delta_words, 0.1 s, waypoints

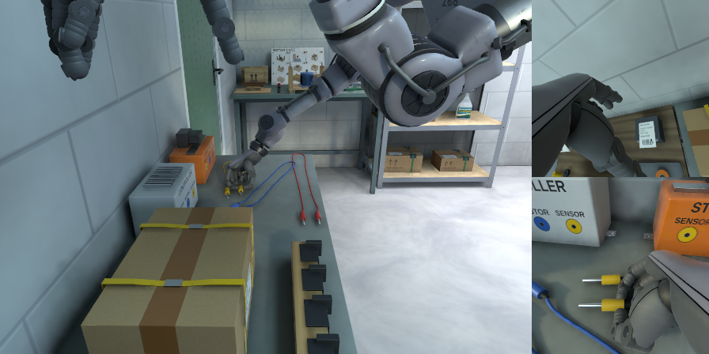R -93 500 1044, 1 83 -55, -98 12 17, 1, tips 15 34 107, 22 56 108, 5 44 71, -11 39 62, -27 37 56. L -83 24 301, 0 100 0, 93 0 38, 96, tips 15 12 123, 26 -105 124, 5 -106 125, -16 -106 122, -40 -102 103. Base. Camera 498, -1 40 92, 100 2 0

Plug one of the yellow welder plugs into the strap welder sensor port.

R right 5 up 10 tipnear 1 close 1t504519490i498484490m500500496r500501496l500500498 L right 1 tipaway 0 B500501500
